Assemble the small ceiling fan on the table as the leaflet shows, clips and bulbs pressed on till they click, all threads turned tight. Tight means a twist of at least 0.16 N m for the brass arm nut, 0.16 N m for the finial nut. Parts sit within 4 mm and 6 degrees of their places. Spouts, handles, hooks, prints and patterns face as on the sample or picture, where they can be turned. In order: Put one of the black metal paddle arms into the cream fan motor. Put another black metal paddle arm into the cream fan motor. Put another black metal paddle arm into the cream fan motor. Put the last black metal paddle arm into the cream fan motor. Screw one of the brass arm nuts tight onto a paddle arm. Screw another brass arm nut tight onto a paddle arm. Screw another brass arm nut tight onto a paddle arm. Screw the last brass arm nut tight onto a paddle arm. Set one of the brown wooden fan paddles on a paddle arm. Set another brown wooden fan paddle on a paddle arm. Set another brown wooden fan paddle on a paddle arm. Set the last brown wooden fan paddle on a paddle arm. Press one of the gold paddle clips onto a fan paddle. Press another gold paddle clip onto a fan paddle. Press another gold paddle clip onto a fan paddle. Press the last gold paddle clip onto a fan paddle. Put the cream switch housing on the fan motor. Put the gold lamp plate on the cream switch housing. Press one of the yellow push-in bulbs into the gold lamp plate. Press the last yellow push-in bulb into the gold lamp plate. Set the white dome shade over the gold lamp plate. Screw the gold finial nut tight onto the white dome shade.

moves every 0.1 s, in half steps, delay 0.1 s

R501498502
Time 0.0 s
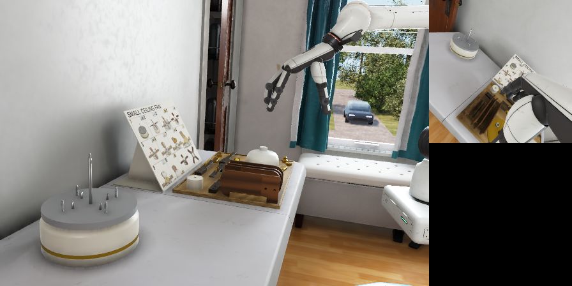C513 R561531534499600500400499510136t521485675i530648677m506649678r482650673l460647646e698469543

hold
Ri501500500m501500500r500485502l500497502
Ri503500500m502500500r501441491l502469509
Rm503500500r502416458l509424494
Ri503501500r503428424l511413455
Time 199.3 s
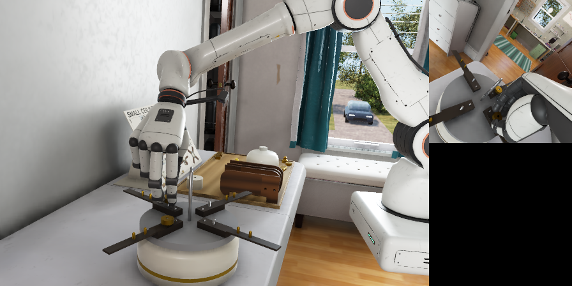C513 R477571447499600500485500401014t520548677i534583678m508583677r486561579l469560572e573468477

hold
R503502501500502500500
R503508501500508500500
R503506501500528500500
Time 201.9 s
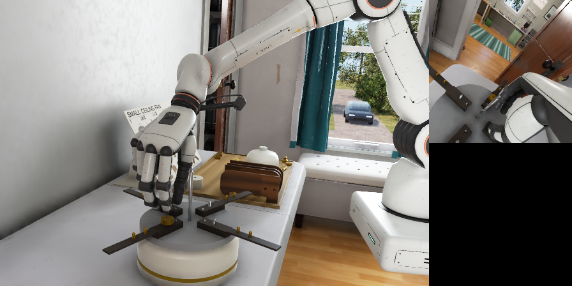C513 R478570437498600495456495410033t523537677i534591678m509592678r486557590l469556582e581462474

R459498521t496503499r500500501
R470498540t494501500r500500501
R493498548t496498501
R516498547t497494501
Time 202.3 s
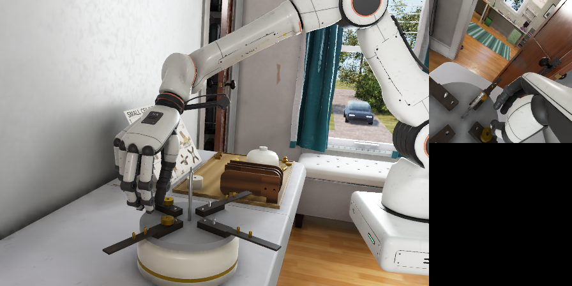C513 R469571439498600495456495410023t522547675i534591678m509592678r486557593l470555584e575466474

R536498531t500496501
R547500511t502495501
R544498485
R532498466t504500500
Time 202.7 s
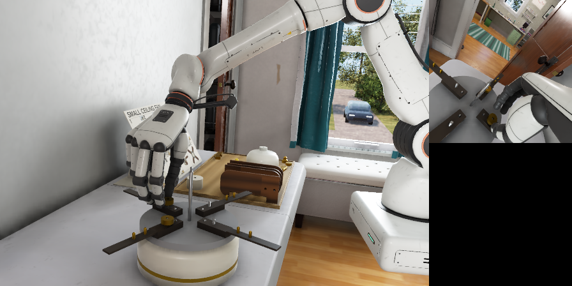C513 R475570445497600495456494410030t518540677i534591678m509592678r486557594l470555585e580463477

R508500456
R488500458t502504499
R469498471
R456498492t498505499
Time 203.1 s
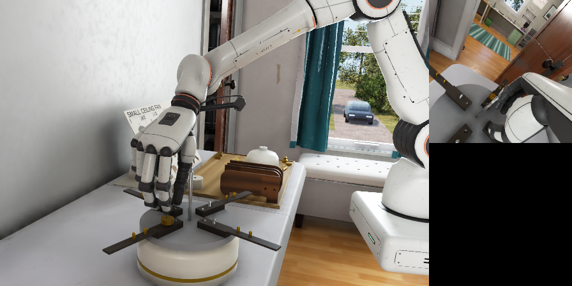C513 R478571437498600495456495410033t524538677i534591678m509592678r486557594l470555585e581462474

R457498517
R470498538t494500500
R493498548
R515498550t497495501
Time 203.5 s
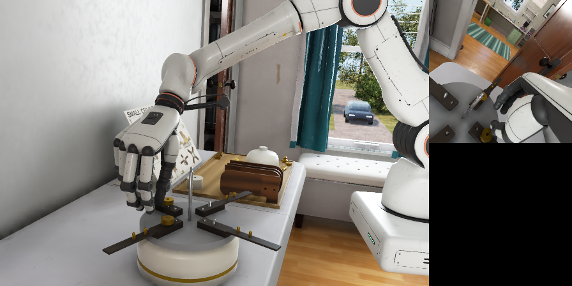C513 R469571438498600495456495410024t522546675i534591678m509592678r486557594l470555585e575466474

R537498533t500496501
R547498511t502495501
R544498485
R534500465t503500501
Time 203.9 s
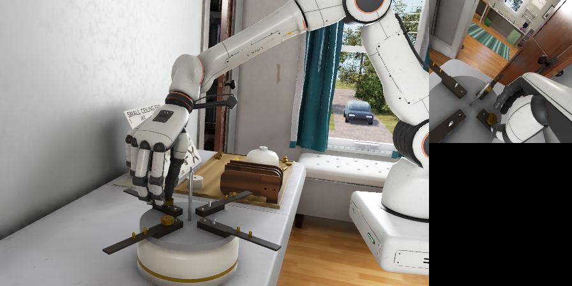C513 R475571445497600495456494410030t518540677i534591678m509592678r486557594l470555585e580463477

R510500455t502501500
R488498458t502503500
R467498472t500504499
R457498493t499504499
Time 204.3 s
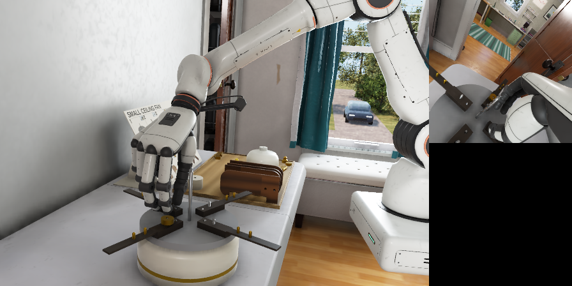C513 R478571437498600495456495410032t523538677i534591678m509592678r486557594l470555585e581462474

R458498519t496502500
R470498540t494500500
R495498547
R516498547t497494501
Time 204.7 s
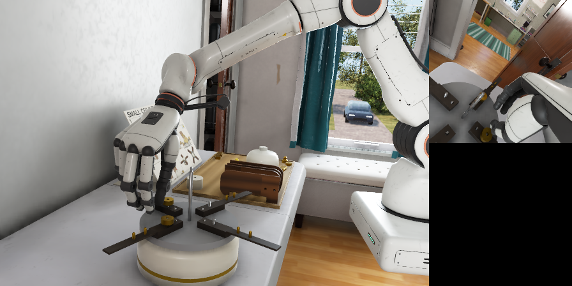C513 R469571439498600495456495410023t522547676i534591678m509592678r486557594l470555585e575466474

R537498533t500493501
R546500512
R544500487t503497501
R532500468
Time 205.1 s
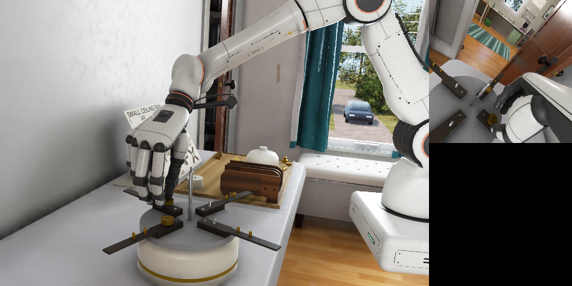C513 R475571445497600495456494410031t518540677i534591678m509592678r486557594l470555585e580463477

R510498455t503501500
R487498456t502503499
R467498472t500504499
R457498493t498504499
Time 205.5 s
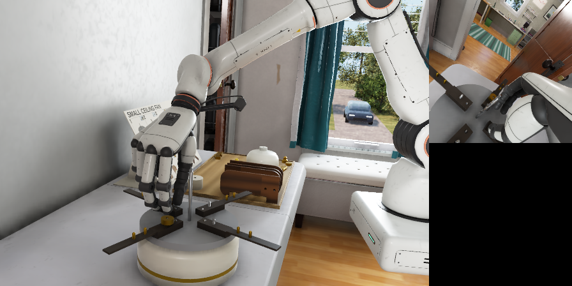C513 R478571437498600495456495410032t523538677i534591678m509592678r486557594l470555585e581462474

R458498519
R468498538t494500500
R493498548t497497501
R517498549501498502500t498494501
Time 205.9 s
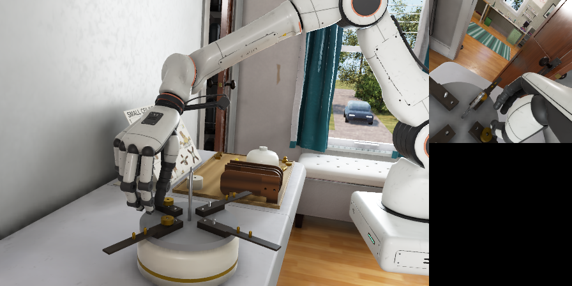C513 R469571439498600495456495410024t522547675i534591678m509592678r486557594l470555585e575466474

R538502537501486502500
R547508522500474500500t501496501
R533506508499478498500t502498501
Rt501500500
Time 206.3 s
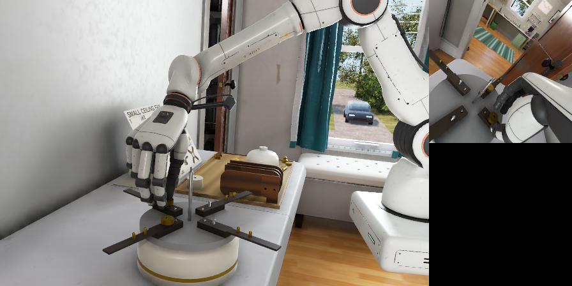C513 R476572446497600495465494406029t520541677i534591678m509592678r486557594l470555585e577465477

Rt501501500
hold
R502498499500502500500
R498492494500516500500
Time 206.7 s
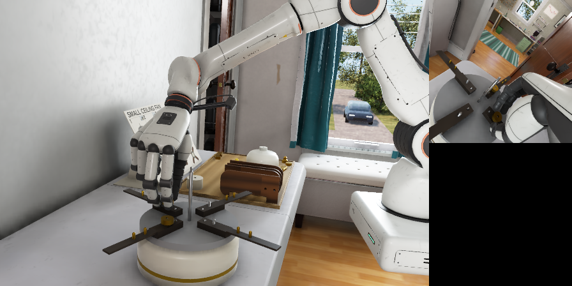C513 R477572446498600495469495405029t521541677i534591678m509592678r486557594l470555585e576465478

R497486488502528499500
R510486477502520499500
R519494467501508502500
R508498460t501503499
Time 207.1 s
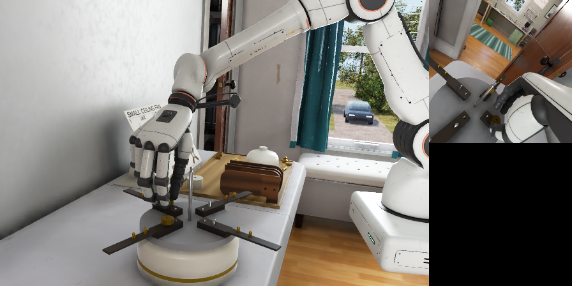C513 R477570444499600496456496410032t520538677i534591678m509592678r486557594l470555585e581463476

R489500461t502506499
R471500475
R461500494t497506499
R463500515t494503499
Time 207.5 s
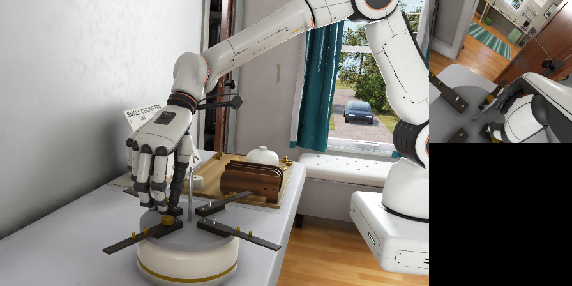C513 R476570436498600496455496411029t527542677i534591678m509592678r486557594l470555585e580463473

R472500533t494500499
R495498541t496497500
R514498542t497495501
R532498526t501495502
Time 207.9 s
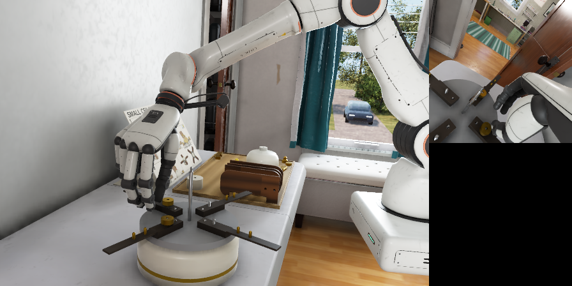C513 R470570442498600496456496411024t519546675i534591678m509592678r486557594l470555585e576466475

R540500510t502495501
R540498486t504496501
R529500469
R508502460t504501500
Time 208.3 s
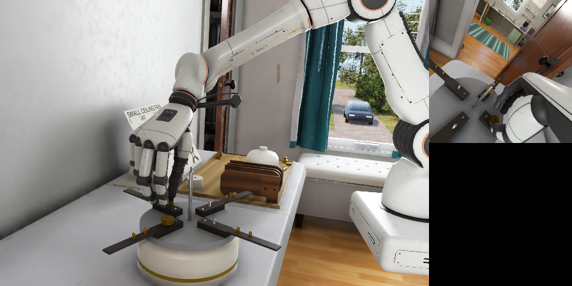C513 R477570444497600496456495411031t519539677i534591678m509592678r486557594l470555585e582462476

R489500461
R473500474t501505500
R460498492
R461500515t494504500
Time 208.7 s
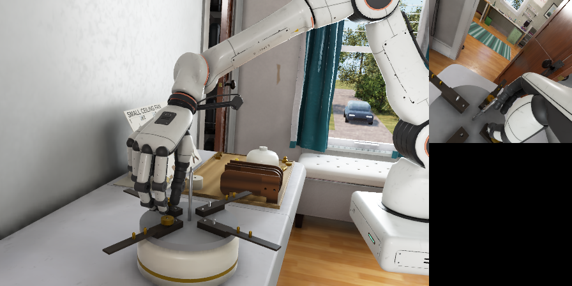C513 R476570436498600496455496411031t527539677i534591678m509592678r486557594l470555585e580463473

R470500533t492500500
R493500542t493497500
R512500542t495493501
R531500531t497491501
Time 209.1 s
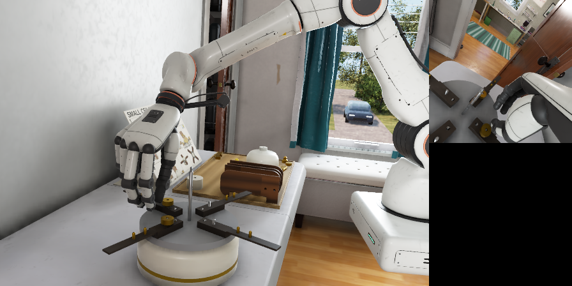C513 R470570441498600496455495411021t521549675i534591678m509592678r486557594l470555585e576466475

R541500512t500491501
R538498487t502495501
R527500470t503497501
R509500462t503500500
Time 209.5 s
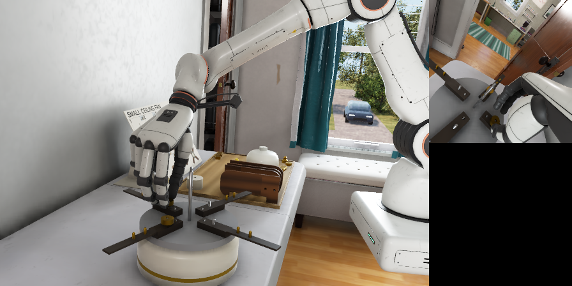C513 R477570444497600496456495411032t517538677i534591678m509592678r486557594l470555585e581462476

R490500463t503503500
R470498473t502507499
R458498493t499509499
R461500515t495508498
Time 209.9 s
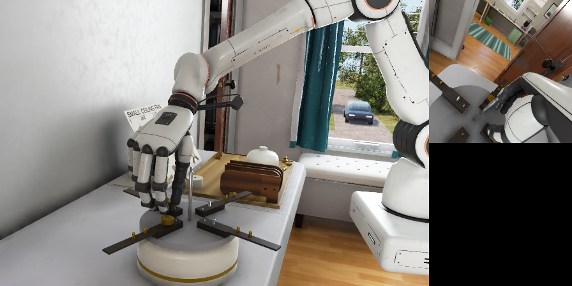C513 R476570436498600496455496411035t527535678i534591678m509592678r486557594l470555585e580463473

R470500533t493507498
R489498543t492504499
R509496544t491500500
R529496529t492497500
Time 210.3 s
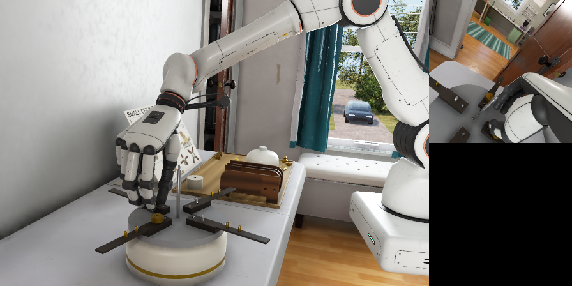C513 R470571441498600496455495411023t525547675i534591678m509592678r486557594l470555585e576466475

R539498512t495495501
R536498488t501496501
R526498473t504497501
R509500462
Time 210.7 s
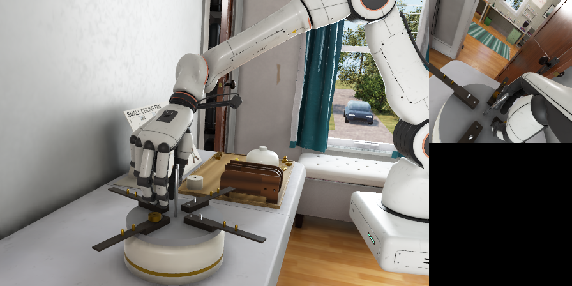C513 R477570444497600496455495411028t517543676i534591678m509592678r486557594l470555585e581462476

R490498463
R473498476
R464498495
R463500515i500505501
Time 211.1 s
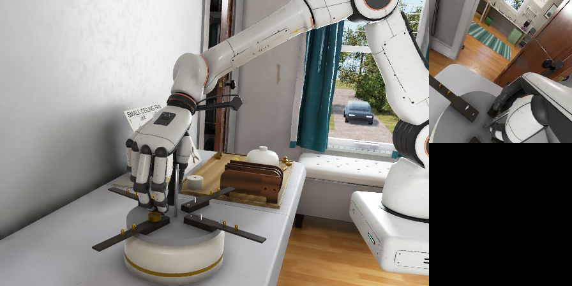C513 R475570436498600496456496410027t521541677i533587677m509592678r486557594l470555585e580463473

R473502530
R494500539i501506501
R516498541498498501500i500501500
R533502534499484503500
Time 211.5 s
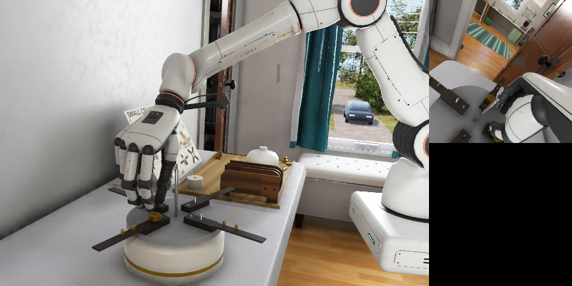C513 R470571441498600496456495410027t524544676i533592678m509592678r486557594l470555585e576466475

R543510526500474500500t498498500
R530508512500480500500i500499500
R512500504
R504498500501498497500
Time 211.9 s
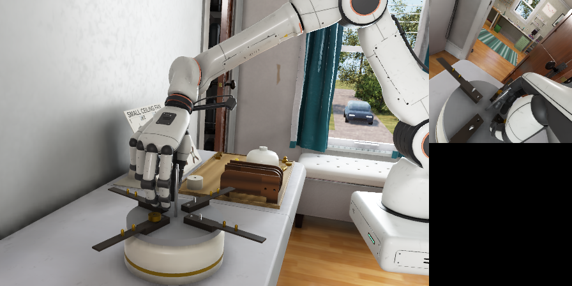C513 R477572446497600495468494406030t521541676i533592678m509592678r486557594l470555585e577465477

hold
hold
R501480502
R499462503
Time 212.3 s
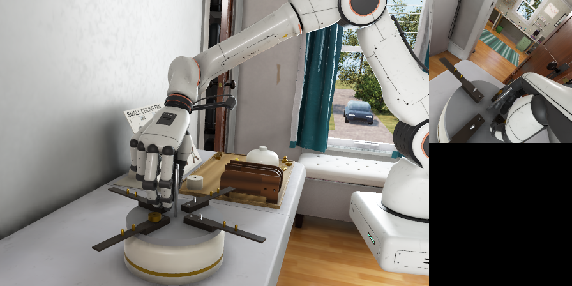C513 R477572446498600495469495405030t521541676i533592678m509592678r486557594l470555585e576465477

R480458510
R464472517
R463502515
R474528510
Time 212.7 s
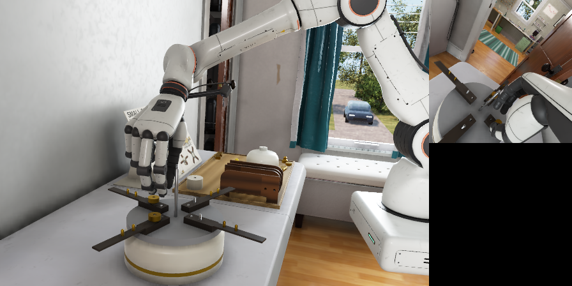C513 R473565448498600496468495405030t521541676i533592678m509592678r486557594l470555585e575466478

R487534505
R497526503
R503512501
hold
